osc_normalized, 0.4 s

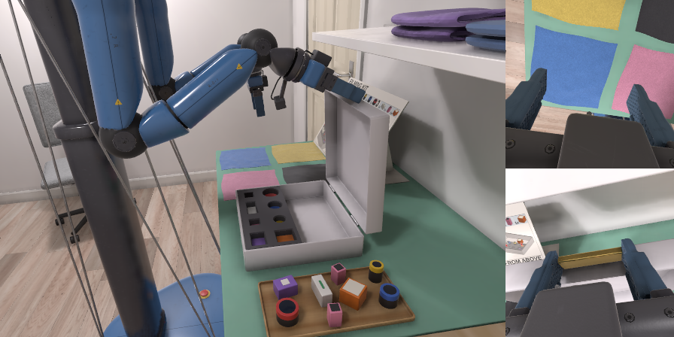R 519 -174 349, 88 0 -47, 0 -100 0, 70. L 371 290 203, 10 0 -99, 0 -100 0, 94. Base. Camera 228 -870 517, 8 90 -43, 99 -12 -6

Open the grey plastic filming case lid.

[0.067, 0.001, 0.005, 0.000, -0.011, 0.000, -0.43, 0.000, 0.000, 0.000, 0.000, 0.000, 0.000, -1.00, 0.000, 0.000, 0.000]
